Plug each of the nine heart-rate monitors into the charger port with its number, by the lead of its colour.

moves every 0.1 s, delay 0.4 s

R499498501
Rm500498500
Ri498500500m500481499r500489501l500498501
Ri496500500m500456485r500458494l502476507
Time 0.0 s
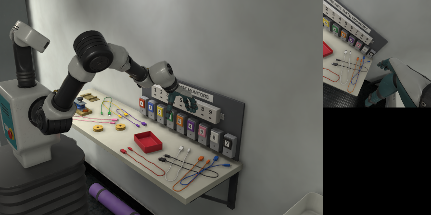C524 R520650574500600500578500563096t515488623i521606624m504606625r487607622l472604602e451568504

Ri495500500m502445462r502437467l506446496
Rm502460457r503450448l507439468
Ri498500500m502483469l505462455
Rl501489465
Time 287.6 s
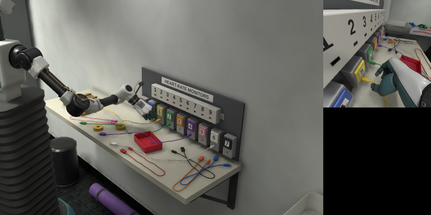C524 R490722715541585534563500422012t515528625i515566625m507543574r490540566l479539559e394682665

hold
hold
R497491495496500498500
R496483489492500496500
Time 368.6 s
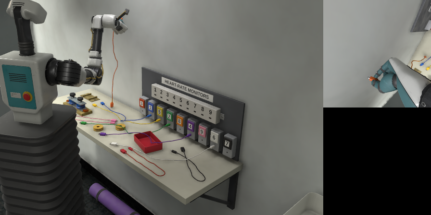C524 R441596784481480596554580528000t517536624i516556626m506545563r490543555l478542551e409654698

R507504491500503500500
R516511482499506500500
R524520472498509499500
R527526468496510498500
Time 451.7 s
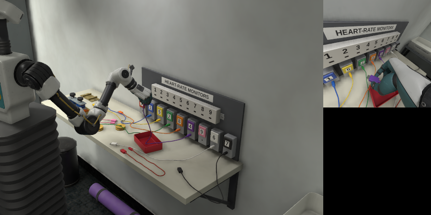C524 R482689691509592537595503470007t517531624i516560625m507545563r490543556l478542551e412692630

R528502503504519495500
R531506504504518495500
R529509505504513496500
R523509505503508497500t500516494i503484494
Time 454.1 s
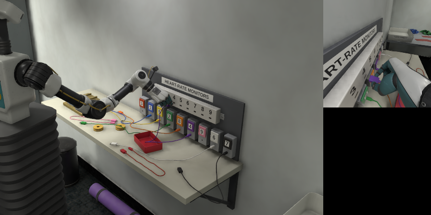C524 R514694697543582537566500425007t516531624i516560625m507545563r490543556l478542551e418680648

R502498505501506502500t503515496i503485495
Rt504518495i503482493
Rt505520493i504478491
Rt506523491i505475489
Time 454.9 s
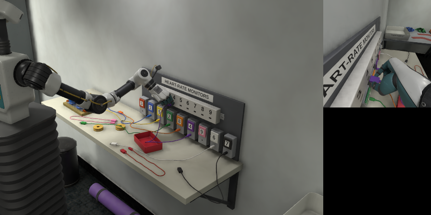C524 R515693699544583535560502420006t514532624i516560625m507545563r490543556l478542551e419675653

R502497504500502502500
R503498505500502503500
R503499505500503503500
R503498505500503502500
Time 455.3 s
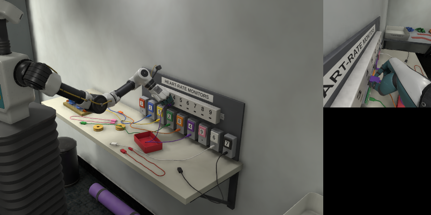C524 R515693699544583534559502419005t514532624i516560625m507545563r490543556l478542551e419675654

R503498505500502501500
R503498505500501501500t510528488
hold
hold
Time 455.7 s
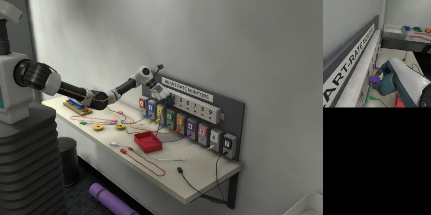C524 R516693700542585532556504417005t513533623i516560625m507545563r490543556l478542551e420671656

R501499502499494498500
R500499500499490496500
R499501499503491492500
R498501499509495487500
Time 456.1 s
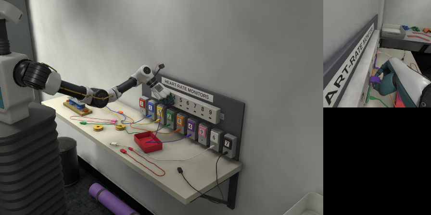C524 R516693700541586531554505416005t512533623i516560625m507545563r490543556l478542551e421669658

R497501499513497484500
R497501499514497483500
R498501500513497483500
R498500500513498483500
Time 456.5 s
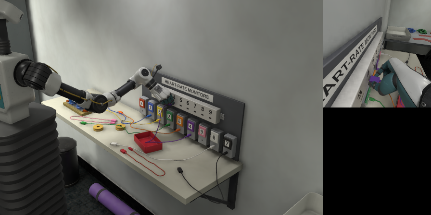C524 R516693699544582537562502422005t515532624i516560625m507545563r490543556l478542551e420674654

R497500500514498483500
R498499500513498484500t503531487i506469485
R498498500509498489500
hold
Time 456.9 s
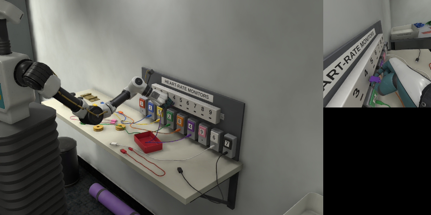C524 R515694699558563551565501424005t516532624i516560625m507545563r490543556l478542551e415686643

hold
hold
R500495503501502500500
R501495505502504500500
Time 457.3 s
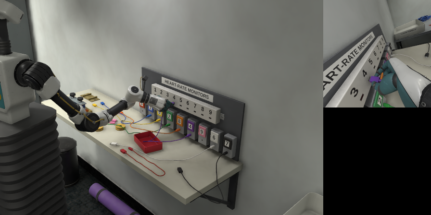C524 R515694699566545559567500426005t515533624i516560625m507545563r490543556l478542551e411691635

R502494506502505500500
R503494507502504499500
R504493507501503499500
R504493508
R504494508501501499500
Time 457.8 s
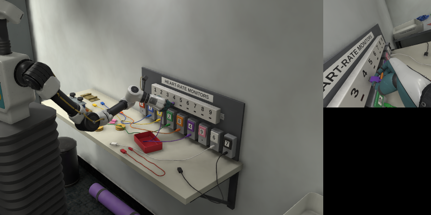C524 R515694699568545558565501424005t514533624i515561625m507545563r490543556l478542551e411691637

R504498508
R504500508
R504500508
R504498508
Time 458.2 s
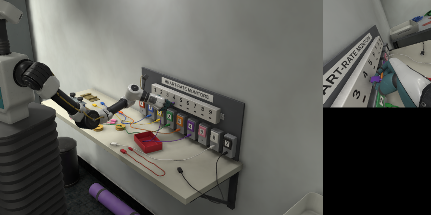C524 R516694699570545555561502421004t512534623i515561626m507545563r490543556l478542551e411690640

R505495507501500499500
R505493507
R505492507
R506495507
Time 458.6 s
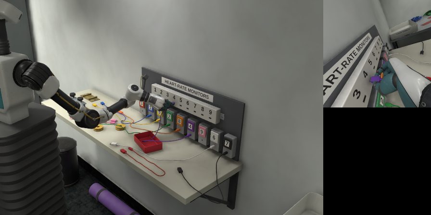C524 R516694700571545554560502420004t512535623i515562626m507545563r490543556l478542551e411689641

R506498507501500499500
R506500507
R505501507
R504499507
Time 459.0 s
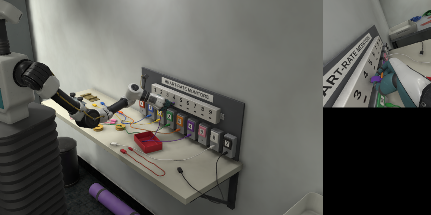C524 R516693700571545554559503420004t511535623i515562626m507545563r490543556l478542551e412689641

R504497507
R504496508
hold
hold
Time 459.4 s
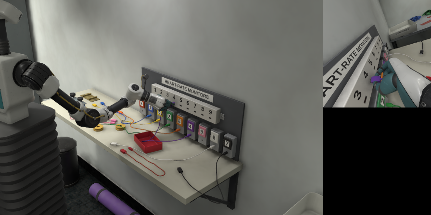C524 R516694700571545554559503419003t511535623i515562626m507545563r490544556l478542551e412689641

R500498503500496498500t508528488i507465483
R497498500499493498500
R497498500
hold
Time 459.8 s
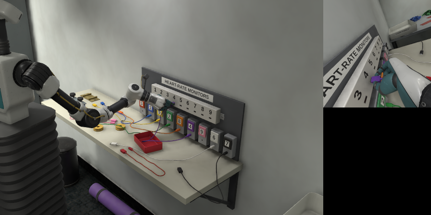C524 R516694700571545554559503419003t511536623i515562626m507545563r490544556l478542551e412689641

hold
Ri507466484
Rt505523491i506471487m500499502r500499501l500499501
R498496501t503508497i502488495m499498506r501496504l501499504
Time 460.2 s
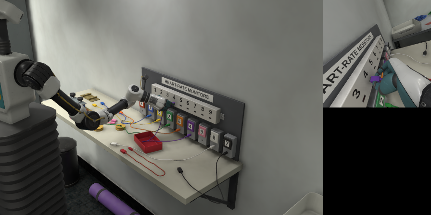C524 R516694700568545557564502423004t513535623i515562626m507545563r490544556l478542551e411691638

Rt502494501i500502499m499500507r500498508l501498507
Rt502491501i500505499m500500508r500499505l501499504
Rt502491502i500505500m500500506r500500503
Rt501495501i500503500m500499504r500500503l500500502
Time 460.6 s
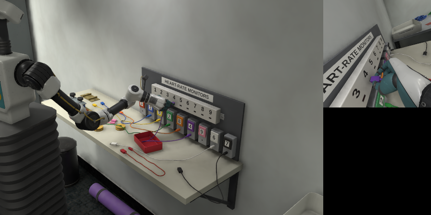C524 R516694700569545557563501423004t513535623i515562626m507545563r490543556l478542551e411691638

Ri500501500m500500502r500500504
Ri500499500r500500504
R499499499500499499500r500500504l500500501
hold
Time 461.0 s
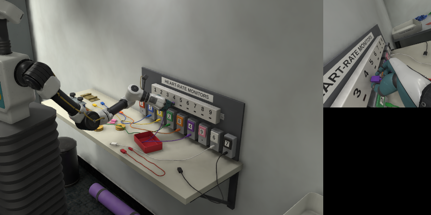C524 R515693700569545558564501423014t515527624i515567625m506544572r490541563l479540556e411691638

hold
R498498499500499500500l501499501
R498499498499498500500r499500500
Rr500500499
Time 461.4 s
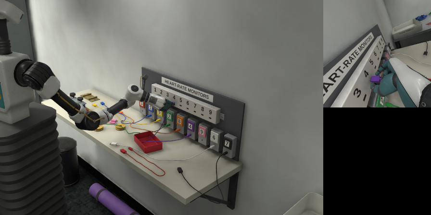C524 R516693700568544558564501423015t515525625i515568625m507544574r490540567l478540559e411691637

R499499498500498499500r500500499
Rr500500499
Rr500500499
Rr500500499
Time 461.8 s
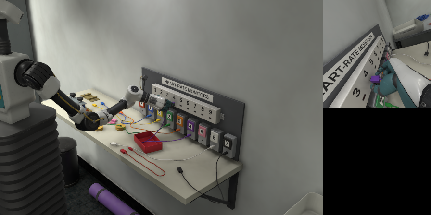C524 R515694700568544559565501424015t515525625i515568625m507544574r490540568l479539560e411691636

Rr500500499
Rr500500499
hold
Rt500506500i500495500
hold
Rt500506500i500495500
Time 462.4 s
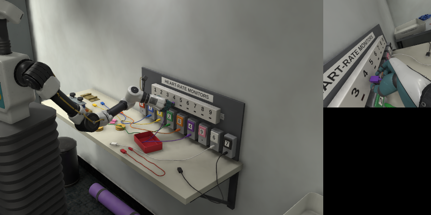C524 R515694699567544560567500426015t515525625i515568625m507544574r490540566l479539560e411692635

Rt500505500i499500500
Rt500505500
Rt500503499i501496499
Rt501515495i503482495m500500498r500501498l500501498
Rt502526489i505471489m500500497r500500497l500500497
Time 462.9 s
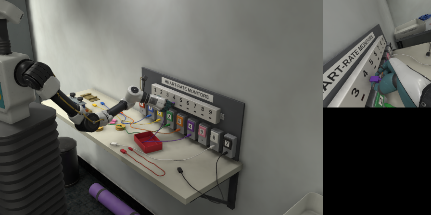C524 R515694699567544560567500426008t515531625i515564626m507544574r490540566l479539560e411692635

Rt503531485i506467484m500500497r500500497l501500497
Rm500500497r500500497l501500497
Ri505468485m500500497r500500497
Rm500500497r500500497l500500498
Rm500500497r500500497l500500498
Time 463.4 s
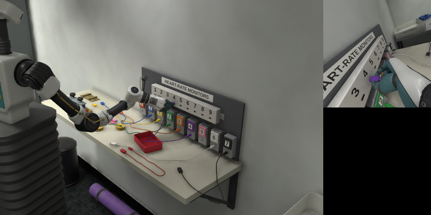C524 R515694699567544560567500426004t516535624i516562626m507544572r490540564l479539558e411692635

hold
Rt504531486m500500497r500501497l500501498
R500498502500502501500
R501497503501504501500m500500497l500501498
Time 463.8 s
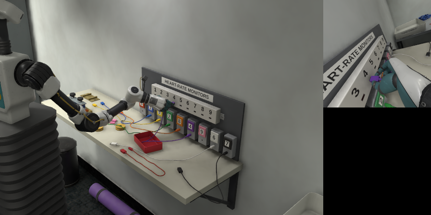C524 R515694699567544560567500426003t515535624i515562625m507544568r490540560l479539555e411692635

R502497504501505501500
R503497505501504500500m500501498r499501499l500501499
R503496506501503500500
hold
R503499506r500502499
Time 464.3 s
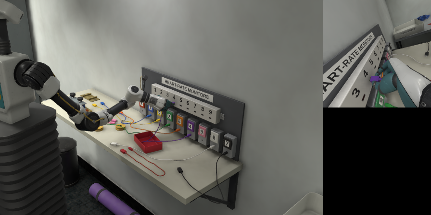C524 R516694700568544558565501424003t515535624i515562625m507544565r490541557l479540552e411691637

R503502506500501500500
R503503506
hold
R504499505
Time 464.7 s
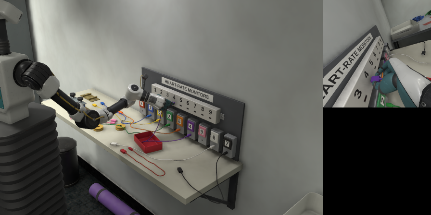C524 R516693700570544556561502421004t513535624i515562625m507545563r490542557l478541551e411690640

R505497505
R505496504501500500500
R505497504501501500500
R505499504
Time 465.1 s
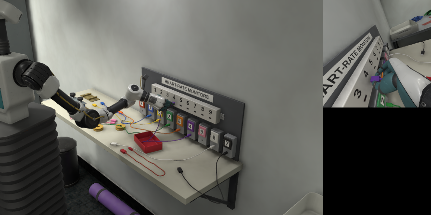C524 R516694700571544555560502420004t514535624i515563625m507545563r490543556l478541551e411689640

R505501504
R505503504
R505502505
R504501505
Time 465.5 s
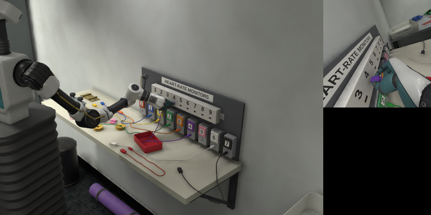C524 R516693700571544555560503420004t512535624i515562625m507545563r490543556l478541551e412689641

R504500506
hold
hold
R503500502499497499500
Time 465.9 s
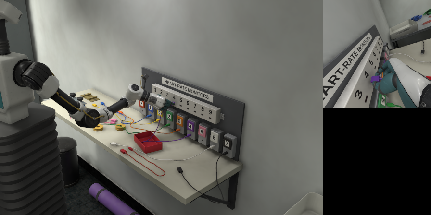C524 R516693700571544555560503420004t513535624i515562625m507545563r490543556l478541551e412689641

R501500500498494499500
R499500498498493499500
R497500497499494499500
R497500497499496499500
R496499497
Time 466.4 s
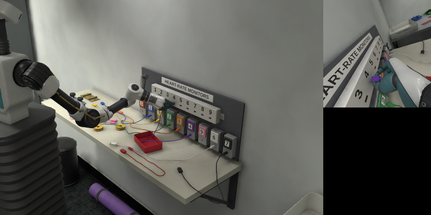C524 R516693700571544555560503420003t513535624i515562625m507545563r490543556l478541551e412689640

hold
hold
R498498499t503531486
R499498500t501522491i504477490m500500502r500499502l500499501
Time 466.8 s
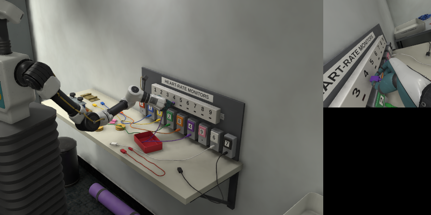C524 R516694700567544560567500426004t516534624i515562625m507545563r490543556l478541551e411691636

R498496499498500502500t500505497i501494497m500499504r500499503l501499503
R498494499497500504500t499492500i500506500m500497508r500498508l500499505
R498493499495500505500t499491500i500508500m499499509r500498507l500499504
R497492499495500505500t499490501i500508501
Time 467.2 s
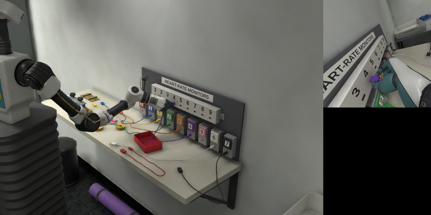C524 R516694700567545560567500426004t516534624i515562625m507545563r490543556l478541551e411691635

R497492499495500505500t500495500i500504500r500499503l501500502
R497493499495500506500t500499500i499500500m500500502r500500502
R498494499495500506500m500500501l500500502
R499493499495500505500i500499500l500500502
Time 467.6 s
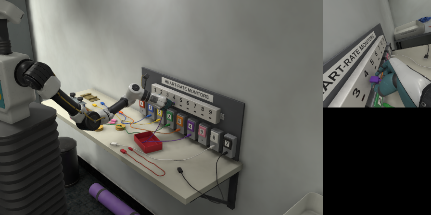C524 R516693699564551558567500426014t515527624i515568625m506543572r490541564l478540556e412690637

R498493499495500505500
R497493499495500505500
R497492498495500506500l501499501
R496491496494500506500
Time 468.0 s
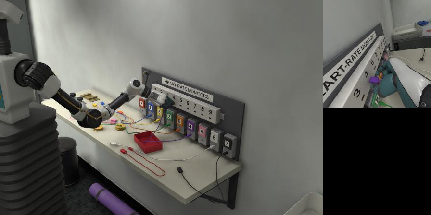C524 R515691699559560554567500426018t515524624i515570625m506543574r490540566l478540558e413688639

R495486493493500507500
R492485490492500508500
R492482488492500509500
R491483487492500509500
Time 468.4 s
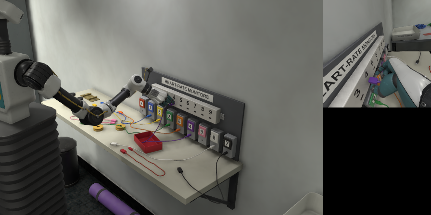C524 R514690698555568550567500426017t515524624i515570625m506543574r490540566l479539560e415686642

R492483488493500508500
R493485490493500507500
R495491494
hold
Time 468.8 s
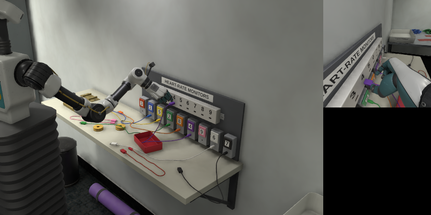C524 R512685695547577543567500426017t515524624i515570625m506543574r490540566l479539560e418683644

R498498499
hold
hold
hold
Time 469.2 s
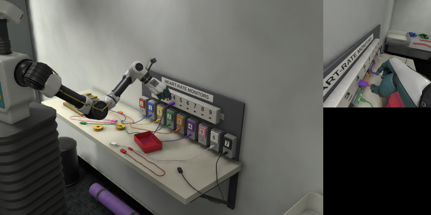C524 R509681691540584536567500426017t515524624i515570625m506543574r490540566l479539560e420680645

R489498492498502500500
R479498485496504501500t501507499i501493499m500500499r500500499l500500499
R475505483495504502500t500503500i499497500m500501500r500500499
R480510486495504503500t501510498i501491498m500500499
R487509491t499498500i499501500m500500501r500500501
Rt501506499i501493499m500500499r500500499
Rt499496501i499504501m500500501r500500501l500500501
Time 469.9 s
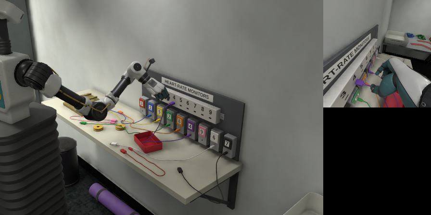C524 R507681689540585534566499425017t515524624i515569625m506543574r490540566l479539560e419682644

hold
R499498500
B501503500
Rt500499500 B503511500
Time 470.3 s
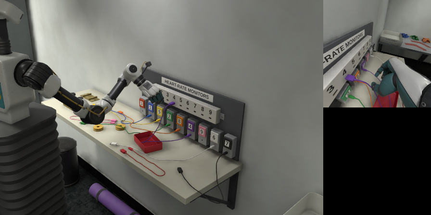C524 R501684684539588528563497422008t515530623i516563625m506543574r490540566l479539559e417685642

B507523500
R495497503 B511535500
B515546500
B517555500
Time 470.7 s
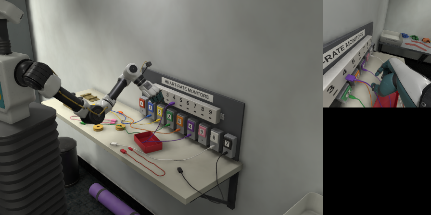C524 R501684684539588528563497422012t515527624i515566625m506543574r490540567l479539560e416685642

B519562500
B520565500
B520565499
B520564499
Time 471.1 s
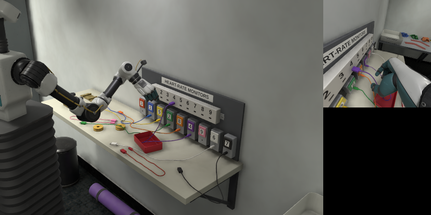C524 R492684693539588528563497422013t515527624i515566625m506543575r490540567l479539560e407685653

B518560500
B516553500
B514544500
B511534500
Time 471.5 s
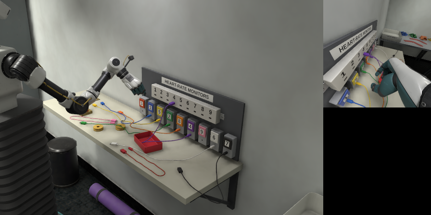C524 R473684715539588528563497422013t515527624i515566625m506543575r490540567l479539560e389685673

B507523500
B503510500
hold
hold
